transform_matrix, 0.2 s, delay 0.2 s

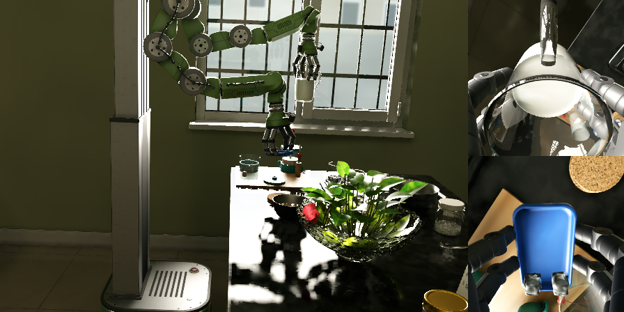R 477 -168 910, 14 -14 -98, -78 -63 -2, 55, tips 18 -36 146, 18 35 146, -18 35 146, -18 -36 146. L 607 213 1161, 0 0 -100, 50 -86 0, 65, tips 19 42 146, 18 -39 146, -18 -40 146, -18 43 146. Base. Camera 283 -2035 1354, 1 97 -24, 100 0 4
right matrix: 0.613 -0.778 0.135 0.477 -0.766 -0.628 -0.138 -0.168 0.193 -0.019 -0.981 0.910; gripper: 0.055; thumb: 0.018 -0.036 0.146; index: 0.018 0.035 0.146; middle: -0.018 0.035 0.146; ring: -0.018 -0.036 0.146
left matrix: 0.865 0.502 0.001 0.607 0.502 -0.865 -0.001 0.213 0.000 0.001 -1.000 1.161; gripper: 0.065; thumb: 0.019 0.042 0.146; index: 0.018 -0.039 0.146; middle: -0.018 -0.040 0.146; ring: -0.018 0.043 0.146
base: 0.000 0.000 0.000

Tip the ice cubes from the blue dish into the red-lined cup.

right matrix: 0.765 -0.608 0.211 0.449 -0.587 -0.794 -0.159 -0.185 0.265 -0.002 -0.964 0.924; gripper: 0.040; thumb: 0.018 -0.021 0.144; index: 0.018 0.015 0.142; middle: -0.018 0.014 0.142; ring: -0.018 -0.015 0.142
left matrix: 0.865 0.502 0.004 0.606 0.502 -0.865 0.000 0.213 0.004 0.002 -1.000 1.164; gripper: 0.050; thumb: 0.017 0.014 0.140; index: 0.022 0.004 0.132; middle: -0.014 0.004 0.132; ring: -0.014 -0.002 0.131
